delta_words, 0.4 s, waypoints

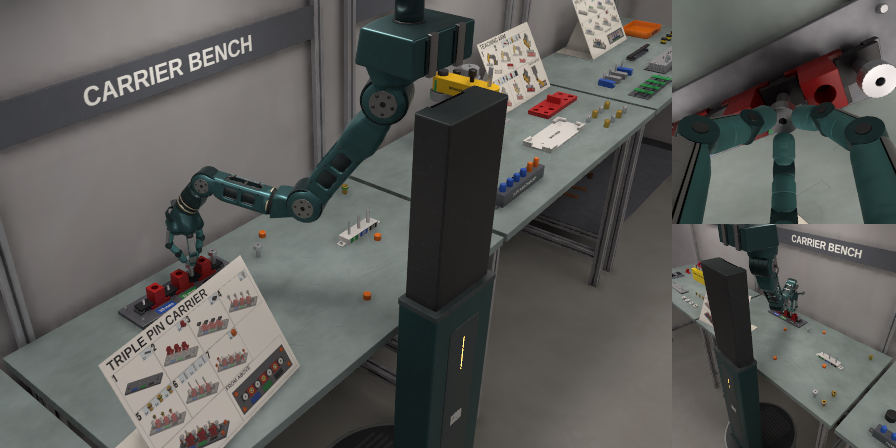R -403 1087 1621, 0 100 -1, 100 -1 -8, 14, tips 0 -16 152, 14 8 153, -13 7 152. Base. Camera 1174, -1 52 85, 100 1 0

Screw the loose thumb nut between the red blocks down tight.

R left 1 tipaway 1 ccw 15 close 1t500500501i499499500m500500500 B500500500
